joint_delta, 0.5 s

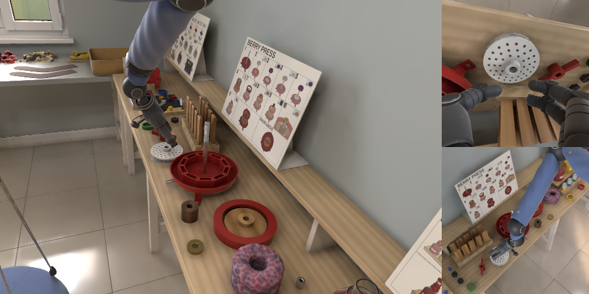R joints 92 23 -129 113 -42 -42 84, 732 -41 862, 50 11 -86, 5 99 15, 45, tips 0 -36 161, 15 31 160, -15 31 160. Torso joints 836. Base. Camera 306 -1027 1452, 48 72 -50, 85 -52 8

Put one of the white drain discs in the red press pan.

R501499501501498500502497t500504497i500501500m500501500
